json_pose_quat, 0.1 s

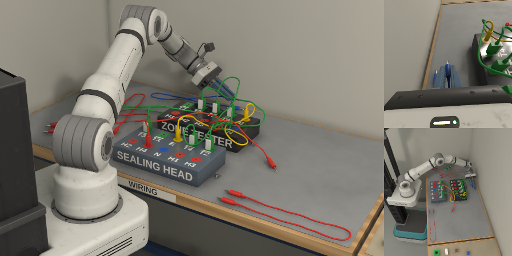R 734 157 63, 27 -78 -56, -94 -33 0, 11. Base. Camera -632 -1001 805, 65 63 -43, 70 -71 2
{"arm": {"position": [0.734, 0.157, 0.063], "rotation": [0.271, 0.722, -0.510, 0.381], "gripper": 0.011}, "base": [0.000, 0.000, 0.000]}

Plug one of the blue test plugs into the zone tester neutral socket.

{"arm": {"position": [0.733, 0.155, 0.116], "rotation": [0.270, 0.721, -0.515, 0.377], "gripper": 0.000}}
